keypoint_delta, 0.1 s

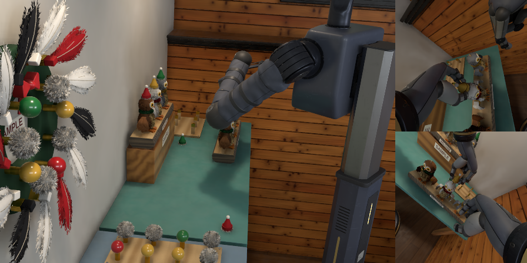R 324 568 1930, 0 100 0, -100 0 -4, 14, tips 14 26 125, 15 68 125, 6 43 74, -10 41 66, -21 39 59. L 171 588 1859, 1 100 -1, 36 -1 -93, 21, tips 15 -27 124, 23 -64 125, 7 -63 125, -10 -42 56, -22 -42 51. Base. Camera 775, 2 37 93, 100 -5 0

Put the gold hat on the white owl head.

R500500500504499500495499499t500501500i500500500m500500499r500500500l500500499 L499505499496500514507500487t502490497i499505499m500504498r500499500l501501500 B500500500
